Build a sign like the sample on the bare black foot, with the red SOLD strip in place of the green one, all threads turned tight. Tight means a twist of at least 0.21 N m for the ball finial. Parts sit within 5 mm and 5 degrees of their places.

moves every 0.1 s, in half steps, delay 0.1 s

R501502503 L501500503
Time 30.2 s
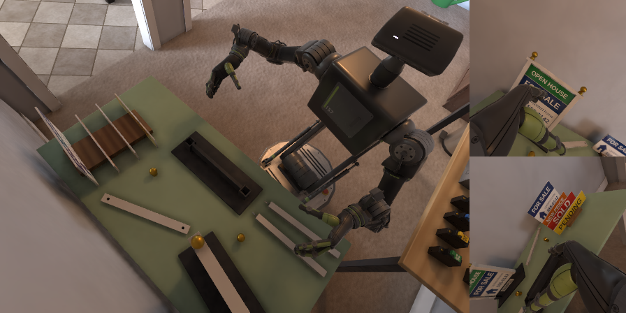C564 R505679402510523403408540500096t515488623i521606624m504606625r487607622l472604602e570708487 L561668277405524521525515596096t515512623i521394624m504394625r487393622l472396602e655726297

hold
L501502503i501500500r500511501l500502501
Li502500500m501500500r500542494l502524507
Li502500500m502500500r502563467l506554496
Lr503550448l507561468
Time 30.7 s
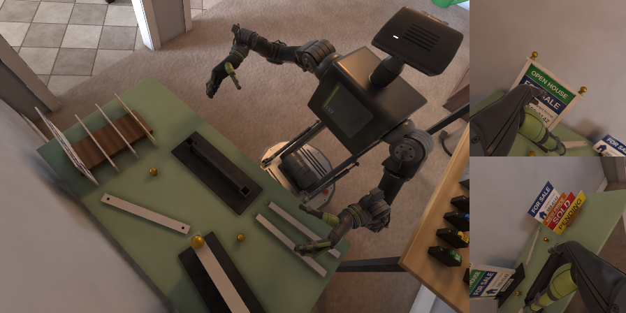C564 R505679402510523403408540500096t515488623i521606624m504606625r487607622l472604602e570708487 L561668277405524521525515596096t515512623i522395624m504394625r487411622l472403606e655726297

Ll505538455
Ll501510466
Ll500499484
Lr500500498l500498495
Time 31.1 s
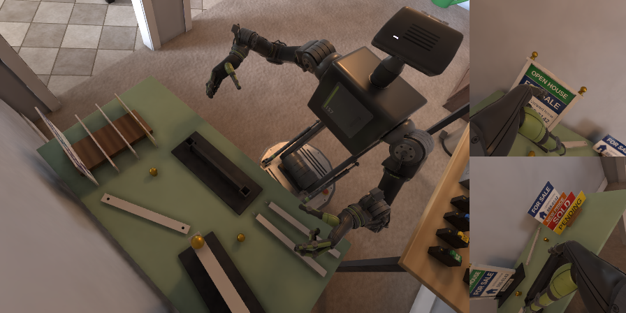C564 R505679402510523403408540500096t515488623i521606624m504606625r487607622l472604602e570708487 L561668277405524521525515596096t515512623i523394624m506394625r490460571l479462566e655726297

Lr500499496l501500497
Ri501500500r500489501l500498501 Lr500499496
Ri502500500m501500500r500458494l502476507 Lr500500498l500500499
Ri502500500m502500500r502437467l506446496 Lr500500499
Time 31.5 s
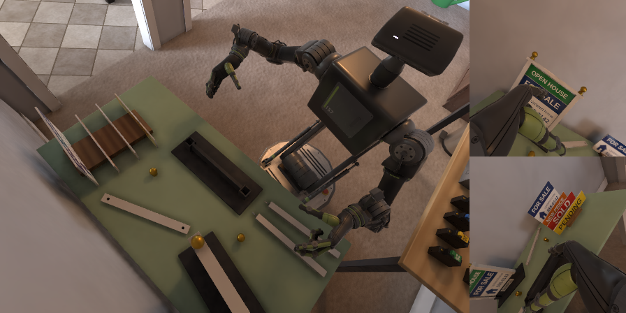C564 R505679402510523403408540500096t515488623i521606624m504606625r487604622l472604603e570708487 L561668277405524521525515596096t515512623i523394624m506394625r490460567l479461560e655726297

Rm502500500r503450448l507440468
Rl505462455
Rl501489465
Rl500500486
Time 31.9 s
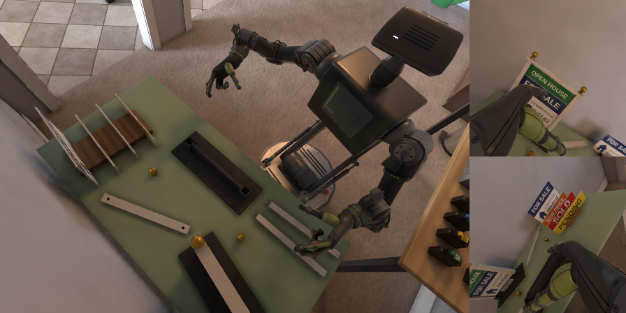C564 R505679402510523403408540500096t515488623i523606624m506606625r490539575l479538576e570708487 L561668277405524521525515596096t515512623i523394624m506394625r490460566l479461560e655726297

Rr500501495l500501494 Lt500499500i500501500m500501500
L501504503498500496500t500488501i500515501m500512500
Rr500500498 L499510502495502489500
Rr500500499 L499522502492504480500t500486501i501513500m500512500
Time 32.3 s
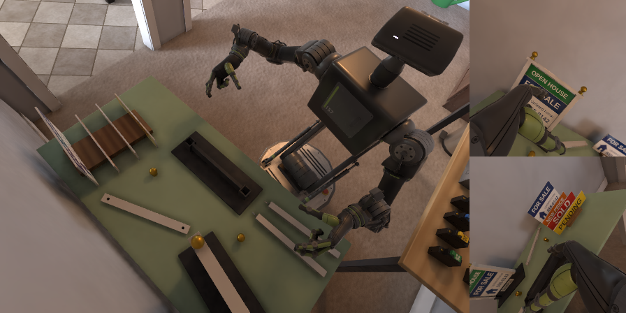C564 R505679402510523403408540500096t515488623i523606624m506606625r490540567l478539560e570708487 L561668277405525521526515595095t515509624i523400625m506397625r490460566l479461560e655726296

L497536501485504468500t500489500i501511500m500512500
L497548501479506455500t500488500i500505500m500512500
L500556500477506448500t500494500i500505500m500505500
L503562499474508445500t500499500i500501500
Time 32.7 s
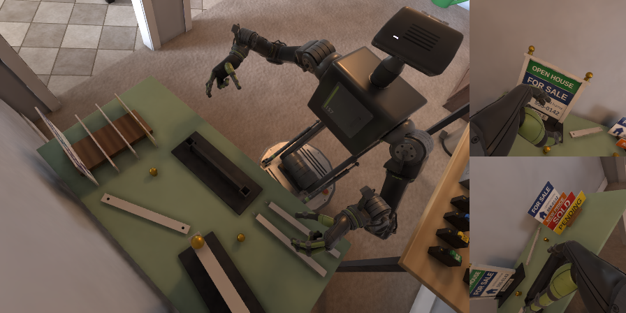C564 R505679402510523403408540500096t515488623i523606624m506606625r490540566l478539560e570708487 L561676277415548521533518593062t515492624i524416625m506414625r490460566l479461560e658720288

L504564501474508442500t500493500i500506500m500503500r500500499l500500499
L507564500475508440500t500501500i500501500m500501500r499500500l501500500
L510566499475508443500t501490499i499505500m500506499r500500499l500500499
L510568499475508443500t500501500i500499500m501501500r500500501l500500501
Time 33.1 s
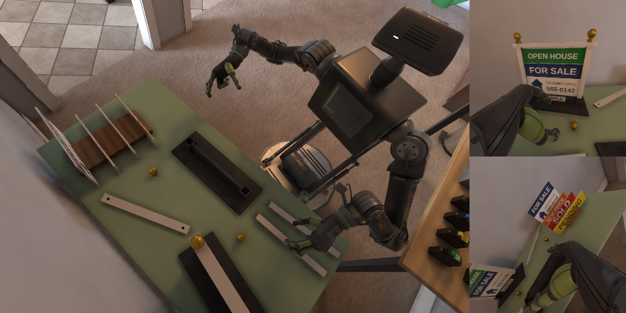C564 R505679402510523403408540500096t515488623i523606624m506606625r490540566l478539560e570708487 L563691276444582512546519587053t515487625i524420625m506417625r490460566l479461559e657710278

L512568501474508442500r501500500
L516568498474508442500r500500501
L517568499475508443500
L519570500476506446500
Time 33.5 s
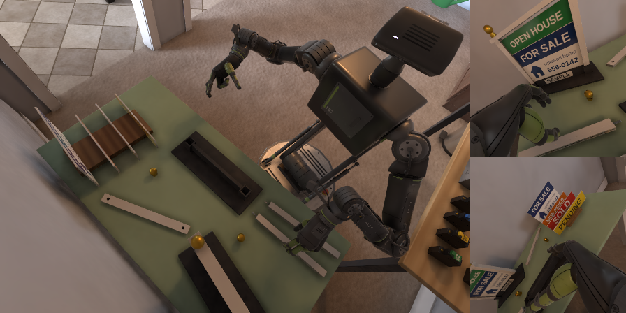C564 R505679402510523403408540500096t515488623i523606624m506606625r490540566l478539560e570708487 L567707274484599497558512580053t515487624i524419625m507419625r490460566l479461560e651704273

L522570500478506450500l500500499
L519566500483506460500r500500499
L514558500489504473500
L509544501493502486500
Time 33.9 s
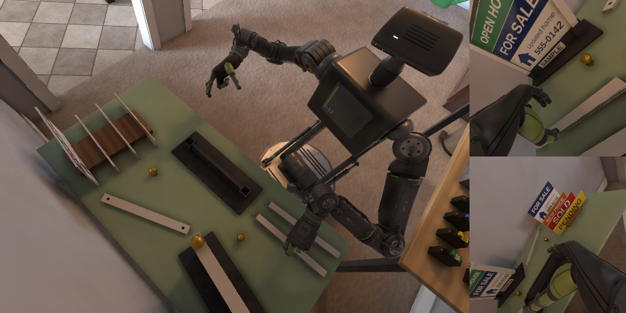C564 R505679402510523403408540500096t515488623i523606624m506606625r490540566l478539560e570708487 L573722273520596481565502576054t515488625i524419625m507419625r490460567l478461560e646703274

L503528502
L501514503
L501506503
hold
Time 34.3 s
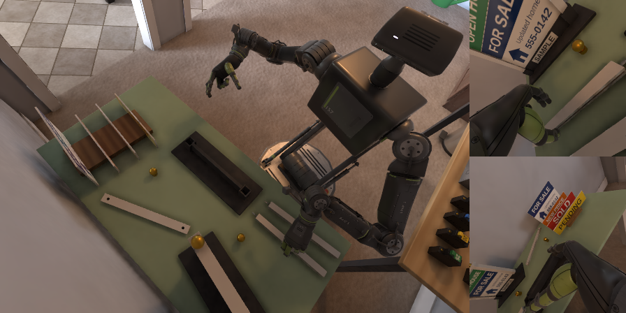C564 R505679402510523403408540500096t515488623i523606624m506606625r490540566l478539560e570708487 L575728273526594478566500575054t515488625i524419625m507419625r490460566l478461559e646705275

hold
hold
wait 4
Rt500506501i500491501m500493500 L501512503t500495500i500505500m500505500
Rt500512501i500485501m500488500 L502526504501498498500
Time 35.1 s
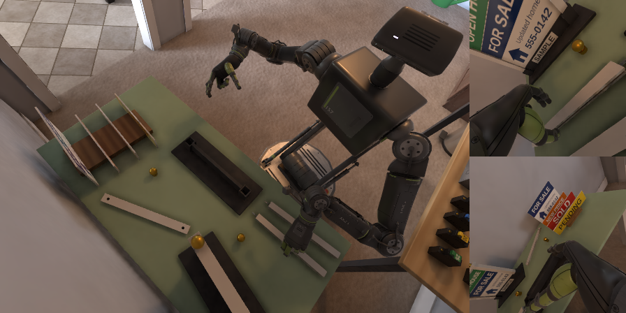C564 R505679402510523403408540500096t515488623i523605624m506606625r490540566l478539560e570708487 L575728273526594478566500575054t515488625i524419625m507419625r490460566l478461559e646705275

Rt500514501i501486500m500488500 L502538504t500495500i500505500m500505500
Rt500513500i501489500m500488500 L501544503t500496500i500505500m500505500
Rt500513500i500495500m500488500 L501538503t500496500i500505500m500505500e506502502
Rt500506500i500494500m500489500 L501528503498500499500t500496500i500505500m500505500
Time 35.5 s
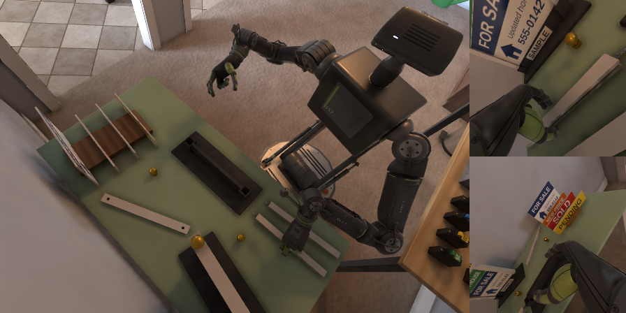C564 R505679402510523403408540500069t515505624i524587625m506590625r490540566l478539560e570708487 L575737273527594479565499576040t515482625i524426625m507426625r490460566l478461559e648707276

Rt500506500i500495500m500495500 L501514503t500496500i500505500m500505500
Rt500503500i500498500m500499500 L501506503t500495500i500505500m500505500
Rt500512499i499495500m500496499r500500498l500501498 Lt500495500i500505500m500505500
Rt500503500i500498500m500497500r500500499l500500499 Lt500495500i500505500m500505500
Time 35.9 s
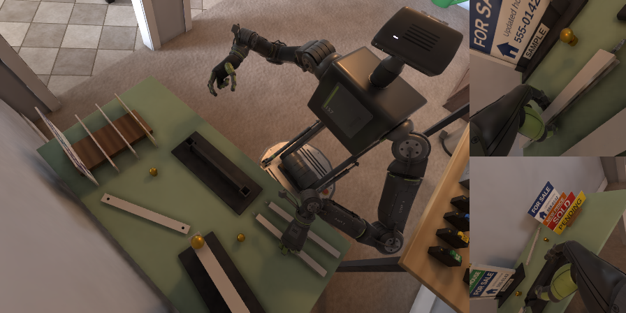C564 R505679402510523403408540500055t515512624i524582625m506583625r490540566l478539560e570708487 L575739273527594478565499576029t515476625i524432625m507432625r490460566l478461559e649708276

Rt500498500i500499500m500499500r500500501 Lt500495500i500505500m500505500
Rr500500501l501500501 Lt500495500i500506500m500506500
Ri500501500 Lt500499500i500506500m500501500
Lt500493498i499503499m499503498
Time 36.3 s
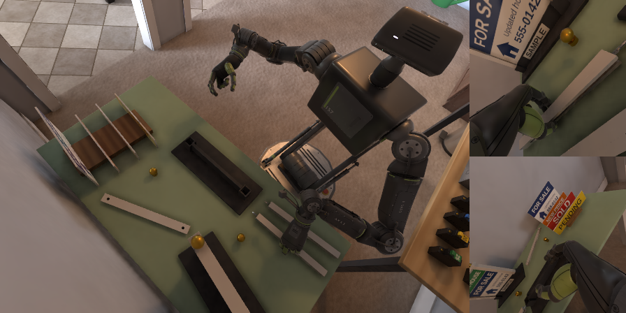C564 R505679402510523403408540500053t515513624i524581625m506581625r490540566l479539559e570708487 L575739273527594478565499576021t515473625i524437626m507437626r490460566l478461559e649708276

Lt501482494i499507497m499507496r500499498l501500498
Lt503472489i498511495m499512494r500500497
R501500496499496504500 L501498503t503471489i498514495m499513494r500500497l501499497
R500496486499490509500 L501492503m499514494r500500497
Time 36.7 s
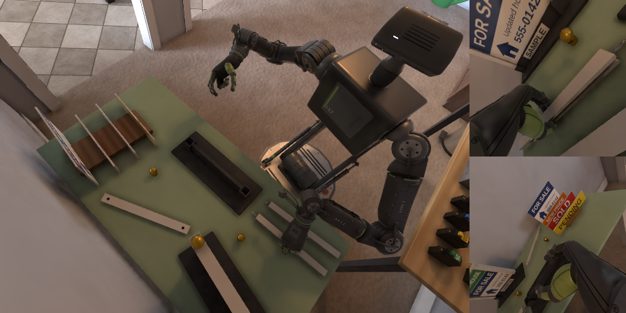C564 R505679402511523403408539499054t515512624i524581625m506581625r490540566l479539559e570708487 L575739273527594478565499576018t515470624i524437625m506437625r490460564l479461557e649708276

R499490468500478514500 L498482503502500501500t502477492i498513496m500512495r500500497l500500498
R498484453502470523500 L494474506503502502500t501481494i498511496m500510496r500500497l500500498
R497478436502460530500 L486462514507504504500r500500497l500500498
R496476426501454534500 L475454527514506507500t502478493i498512496m499511496l500499498
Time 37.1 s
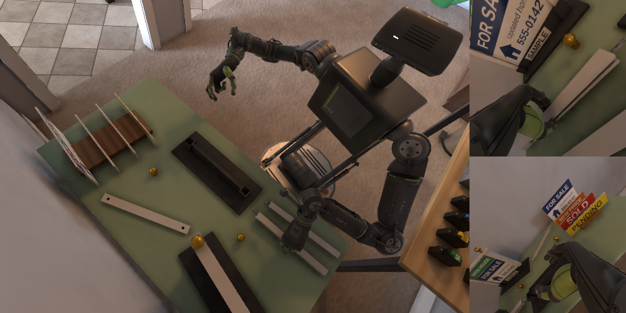C564 R506676393525526407405527482054t515512624i524581625m506581625r490540566l479539559e563705486 L574735274526594480566498575018t515470624i523438625m506437625r490460560l479460555e648707276

R496474423503452535500 L461448541524510514500t502475491i498513496m500512495r500499497l500499498
R499474422503454535500 L451446552531514518500t503472489i498514495m500514494l500499498
R497474428501456534500 L449446552532516521500l500499498
R496476433501460532500 L450452551530518520500t503473490r499499499
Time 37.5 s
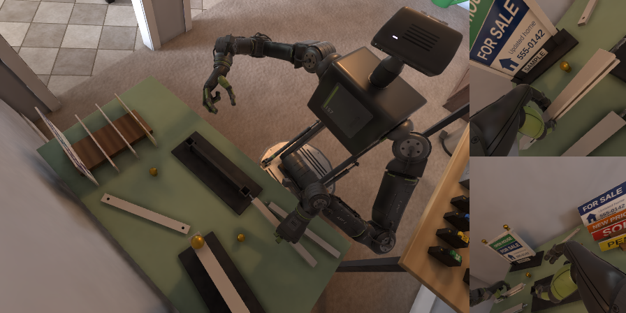C564 R506671375548538421414503450054t515512624i524581625m506581625r490540566l479539559e545695481 L564724284514599497572492569017t515470624i523438625m507438625r490459557l478459552e641706277

R499474430502458533500 L449454548531522523500
R500472423503454535500 L451456549531526525500
R501470419502452537500 L452458547531528525500r500498499
R502470417502452537500 L455462547531530525500
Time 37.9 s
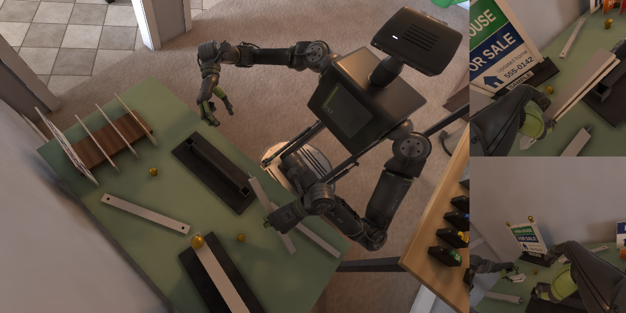C564 R505665360560553440437485424054t515512624i524581625m506581625r490540566l479539559e528692461 L553714295499598519585491553017t515470624i523438625m507438625r490458556l478458551e635707279

R502468417502454537500 L455464542530532527500e487504508
R504468418502454537500 L456466541528532526500
R506476425501458534500 L454466541528532526500
R511488436500464529500 L448464542528534526500
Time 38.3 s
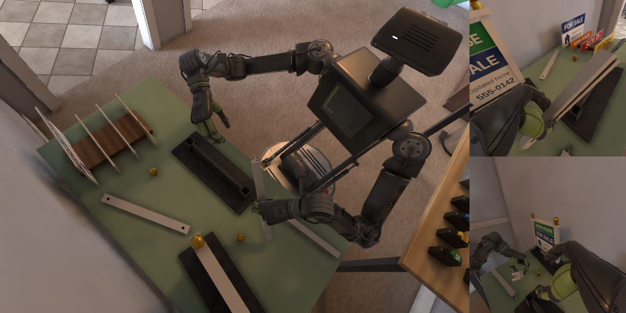C564 R506659342561570463474474407054t515512624i524581625m506581625r490540566l479539559e518683433 L542705305488590542595499530017t515470624i523438625m507438625r490457556l478458551e632709281

R515502452500474522500 L442462541529532524500
R518512466500484514500 L436460542529532524500
R517518482500492507500 L431458543529532524500
R513516494 L426456542529532524500
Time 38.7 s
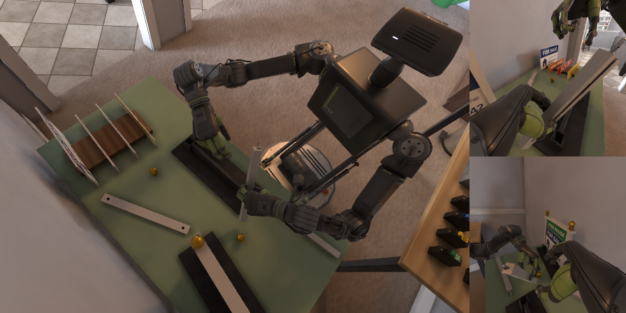C564 R509661332556579475494473404054t515512624i524581625m506581625r490540566l479539559e516676417 L529696314486576564599513506017t515470624i523438625m507438625r490457556l478458551e623709287

R507510500 L429456539527532520500e430460519
L435462533524528518500e439446505
L450470522519520515500e453454505
L468482515511512509500e465470510
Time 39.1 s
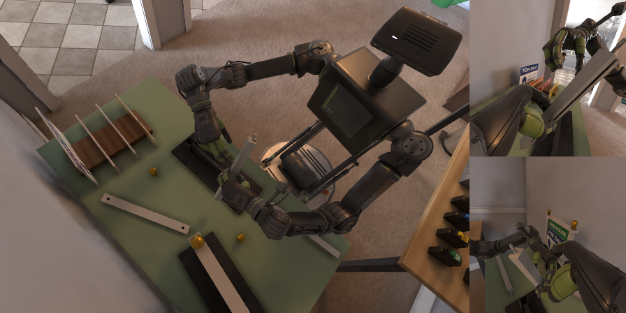C564 R510662331556579475495473404054t515512624i524581625m506581625r490540566l479539559e517677417 L514686322492559580595528489017t515470624i523438625m507438625r490457556l478458551e608702291

L486492510504506505500e478484507
L496496507e491490503
hold
hold
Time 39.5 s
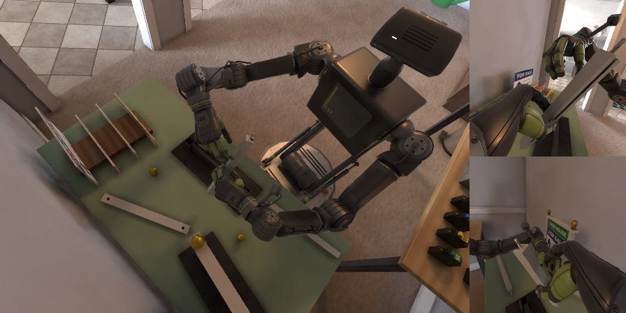C564 R510662331556579475495473404054t515512624i524581625m506581625r490540566l479539559e517677417 L511684323494556582594531486017t515470624i523438625m507438625r490457556l478458551e603699293

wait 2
R502502504
R503502507 L503502502
hold
R501502506
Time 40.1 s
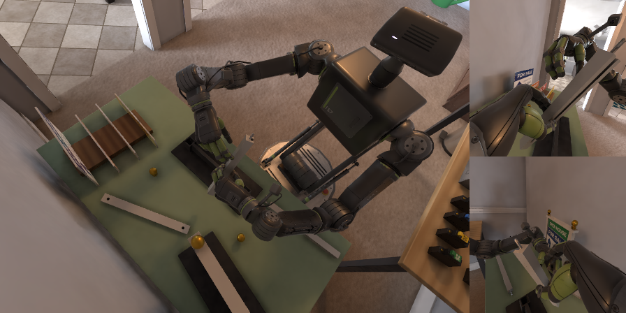C564 R510662331556579474495473404054t515512624i524581625m506581625r490540566l479539559e517677417 L511685323494556582594531486017t515470624i523438625m507438625r490457556l478458551e604699293

hold
hold
R507510497499502497500t500506500i500495500m500495500
R514518493500504493500 L501500503
R520528492500504493500i500495500m500495500
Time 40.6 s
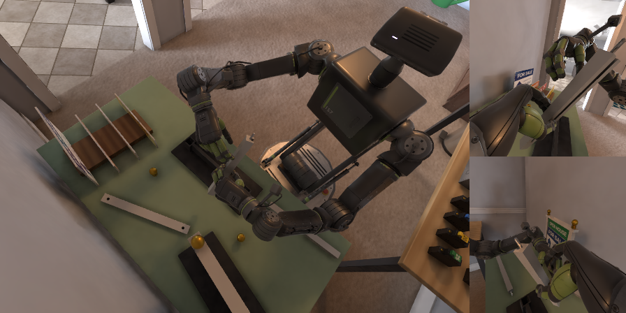C564 R511663331557578474493473404048t515515624i524579625m506578625r490540566l479539559e517678417 L511685323494556582594531486017t515470624i523438625m507438625r490457556l478458551e604699293

R523532491t500504500i500495500m500495500
R519528493498502499500t500504500i500495500m500495500
R515520496i500495500m500495500
Rt500504500i500495500m500495500
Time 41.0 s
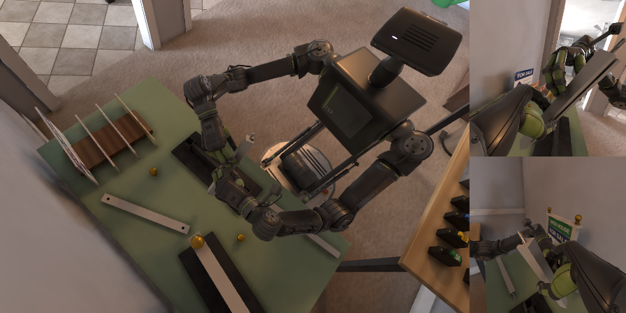C564 R515669328558576473491473404037t515520624i524572625m506572625r490540566l479539559e518684418 L511685323494556582594531486017t515470624i523438625m507438625r490457556l478458551e604699293

R503504502t500504500i500495500m500495500
Rt500504500i500495500m500495500
Rt500504500i500495500m500495500
Rt500504500i500495500m500495500
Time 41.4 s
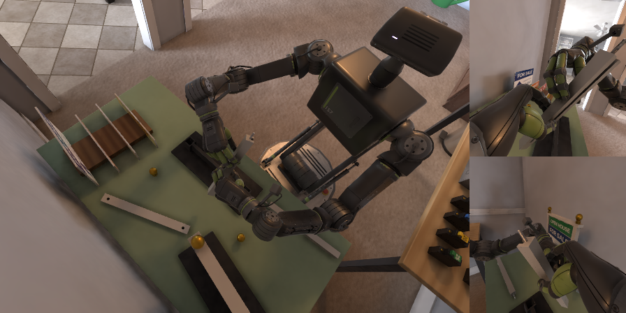C564 R516670328558576472491473404026t515525624i524566625m506566625r490540566l479539559e519685419 L511685323494556582594531486017t515470624i523438625m507438625r490457556l478458551e604699293

Rt500504500i500495500m500495500
Rt500502500i500495500m500501500
Rt500510498i499496499m500496498r500500499l500500499 L501500503502500501500
Rt502521494i498491497m500491496r500500497l500500497
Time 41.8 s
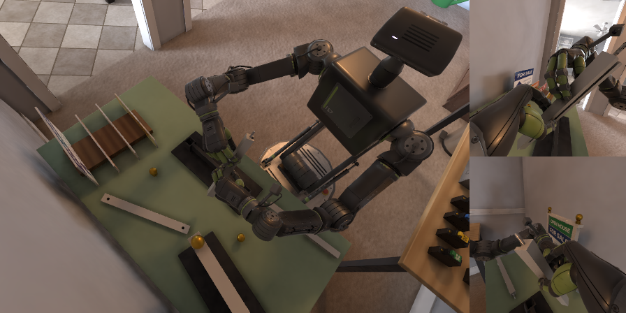C564 R516670328558576472491473404022t515526625i524562626m506564626r490540566l479539559e519685418 L511685323494556582594531486017t515470624i523438625m507438625r490457556l478458551e604699293

Rt503529489i498487494m500487494
Rr500500497l501500497 Lt502479493i499511496m499511495
Rt503528490i498484494m499485494r500500497l501501498 Lt501493498i500504499m499504499
Rt502527490r500500497l501501498 Lt500501500i500499500m500499500
